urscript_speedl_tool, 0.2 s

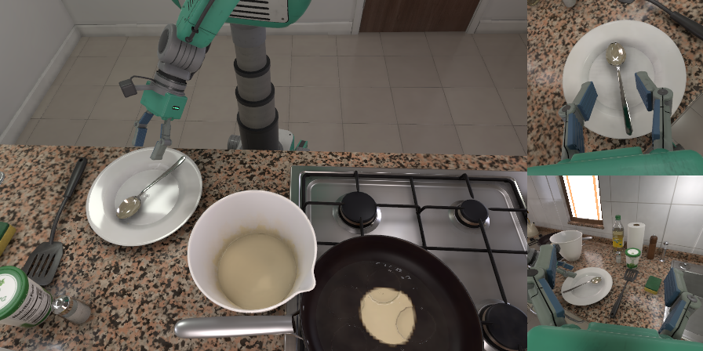R -580 299 655, 37 7 -93, -91 25 -35, 116. L -278 554 464, -45 71 -54, -77 0 64, 50. Base. Camera 686, -5 82 57, 100 6 0

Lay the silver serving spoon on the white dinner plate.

speedl(in_tool([0.000, -0.002, 0.000, 0.00, 0.00, 0.00]), a=5) # right
rq_move(0) # right
speedl(in_tool([0.079, 0.003, -0.124, 0.00, 0.00, 0.00]), a=5) # left
rq_move(145) # left
set_base([0.000, 0.000, 0.00])
